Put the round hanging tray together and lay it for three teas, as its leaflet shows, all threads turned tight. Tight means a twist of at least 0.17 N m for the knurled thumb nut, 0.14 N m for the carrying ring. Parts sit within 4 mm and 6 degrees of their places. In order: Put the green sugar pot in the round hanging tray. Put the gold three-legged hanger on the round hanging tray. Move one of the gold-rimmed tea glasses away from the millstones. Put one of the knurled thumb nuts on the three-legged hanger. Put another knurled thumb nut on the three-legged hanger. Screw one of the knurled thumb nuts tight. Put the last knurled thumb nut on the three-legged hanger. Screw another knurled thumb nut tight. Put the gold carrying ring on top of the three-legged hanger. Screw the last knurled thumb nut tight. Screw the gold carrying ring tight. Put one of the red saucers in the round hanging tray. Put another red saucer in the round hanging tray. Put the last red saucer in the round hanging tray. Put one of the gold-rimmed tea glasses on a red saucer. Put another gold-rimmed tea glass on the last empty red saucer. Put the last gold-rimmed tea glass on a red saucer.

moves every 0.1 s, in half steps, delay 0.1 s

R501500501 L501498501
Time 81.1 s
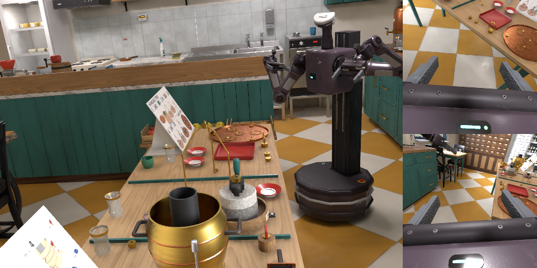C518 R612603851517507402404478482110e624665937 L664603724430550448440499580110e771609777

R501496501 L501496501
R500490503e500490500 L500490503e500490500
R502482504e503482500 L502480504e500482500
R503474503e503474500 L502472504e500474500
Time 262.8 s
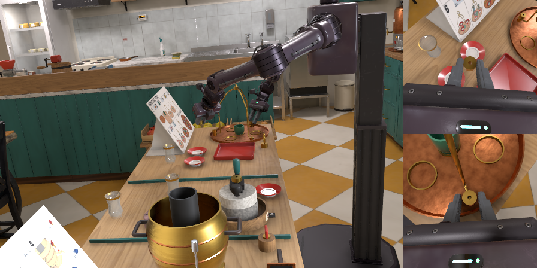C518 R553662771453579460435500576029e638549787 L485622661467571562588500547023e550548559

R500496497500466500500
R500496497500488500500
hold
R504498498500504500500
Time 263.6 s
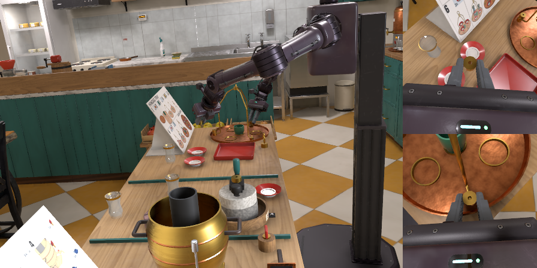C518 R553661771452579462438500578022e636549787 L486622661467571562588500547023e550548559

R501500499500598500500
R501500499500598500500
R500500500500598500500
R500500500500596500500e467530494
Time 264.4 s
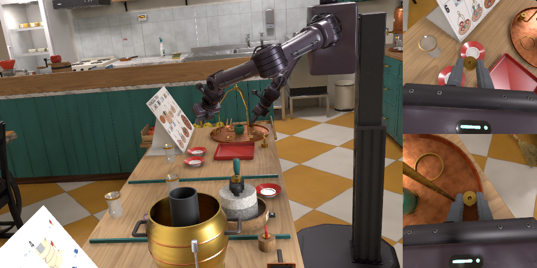C518 R553661771450579536558499581022e637555786 L485622661467571562588500547023e550548559

hold
hold
hold
R500500500500498500500
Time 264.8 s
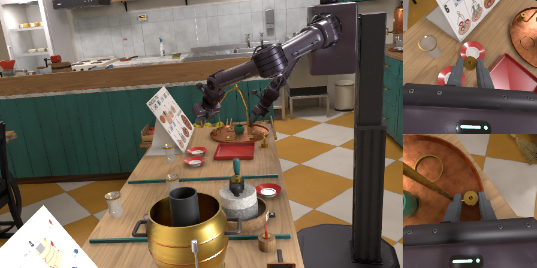C518 R553661771450579536559500581029e637556785 L485622661467571562588500547023e550548559

R501500499500476500500
R501498499500450500500
R501498499500426500500
R504500498500410500500
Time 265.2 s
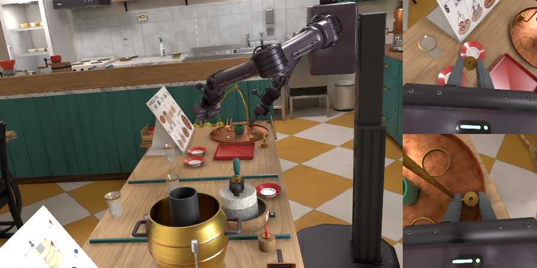C518 R552661771443579523536500593029e639553786 L485622661467571562588500547023e550548559

R503498497500402500500
R503498497500400500500
R503498497497402500500
R503498497499404499500
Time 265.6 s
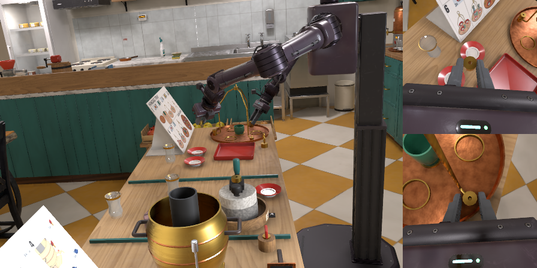C518 R553662771443579479465499594029e643548787 L486622661467571562588500547023e550548559

R503496497500418500500e439508498
R501494496499438499487
R500496497499466499500
R501496499500488500500
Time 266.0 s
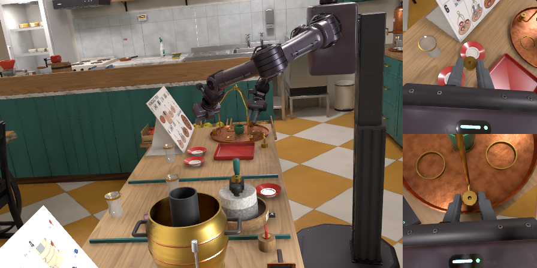C518 R553661771462579452421500561029e632549787 L485622661467571562588500547023e550548559

R504498498
hold
hold
R501498499500504500500
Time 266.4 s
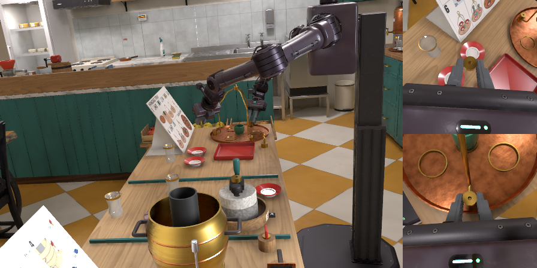C518 R553661771464579451420500559023e630549787 L486622661467571562588500547023e550548558

R501498499500526500500
R501500499500550500490
R501500499500574500500
R501500499500590500500
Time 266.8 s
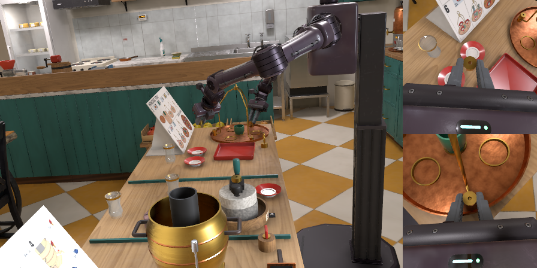C518 R553661771452579462438500579023e636549787 L486622661467571562588500547023e550548559

R500500500500596500500
R500500500500598500500
R499500499500598500500
R500500497499594501500e467530494
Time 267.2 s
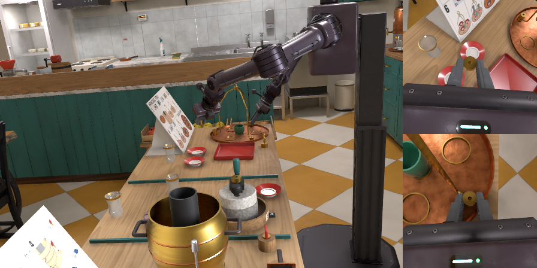C518 R553661771439579505507499600022e643549787 L486622661467571562588500547023e550548559

R500500497499580501500
R500498497499562501510
R498498496499536501507
hold
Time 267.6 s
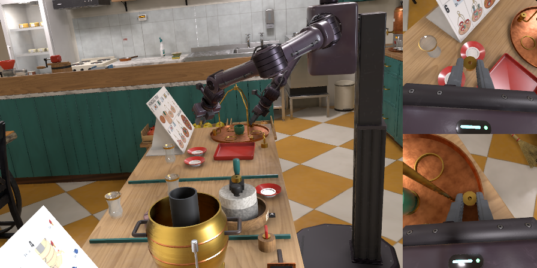C518 R553661772450579536558499581022e637555786 L485622661467571562588500547023e550548559

hold
hold
hold
hold
hold
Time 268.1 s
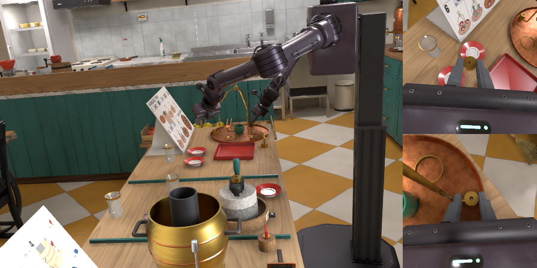C518 R552661771451579537560500580029e636556785 L485622661467571562588500547023e550548559

hold
R504500501500474500500
R506500500500448500500
R504498498500426500500
R503498497500408500500
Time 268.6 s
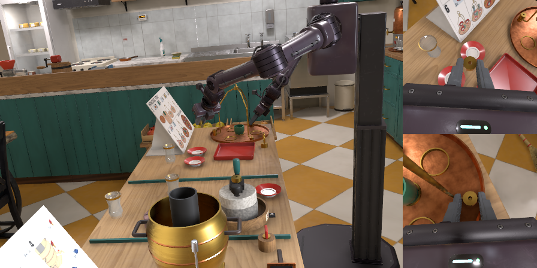C518 R553661771443579523537500593029e639553786 L485622661467571562588500547023e550548559

R501498499500402500500
R503500497500402500500
R503498497499402501500
R504498496497404500500
